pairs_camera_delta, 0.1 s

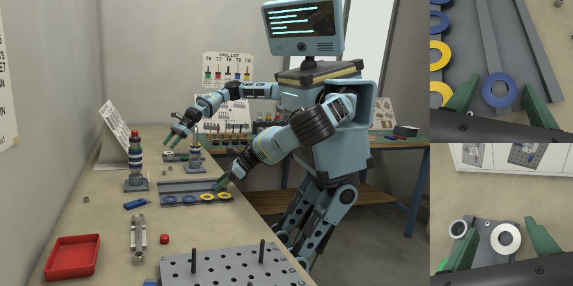R -240 8 1472, -60 76 -23, -59 -23 77, 67. L 14 162 1101, -73 63 25, 12 -25 96, 64. Base. Camera 463, 4 -97 -26

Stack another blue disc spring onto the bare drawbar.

R: position x=+0 y=+0 z=+0 | L: position x=-1 y=+0 z=-1 grip=-29 | base forward=+0 left=+0 turn_left=+0.0
